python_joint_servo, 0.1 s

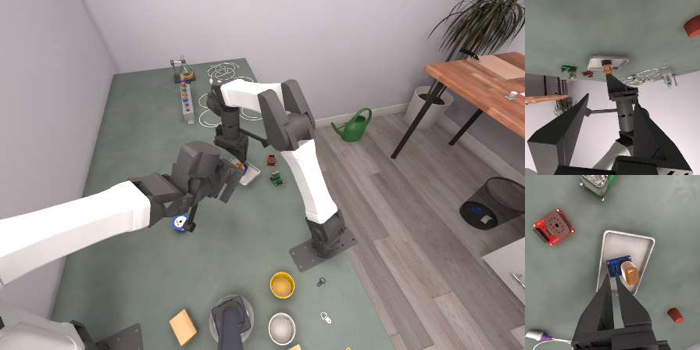R joints 15 37 72 73 84 -30, 434 -207 46, -6 9 -99, -70 71 10, 11. L joints 65 5 111 10 112 -8, 310 -81 142, 65 -53 -55, 74 58 33, 75. Camera -91 -33 640, 57 -27 -78, -43 -90 0
right.servo_j([0.254, 0.651, 1.257, 1.266, 1.468, -0.523])
right.gripper.move(0.011)
left.servo_j([1.142, 0.095, 1.935, 0.173, 1.954, -0.133])
left.gripper.move(0.075)

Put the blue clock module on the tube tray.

right.servo_j([0.254, 0.650, 1.153, 1.352, 1.468, -0.527])
right.gripper.move(0.013)
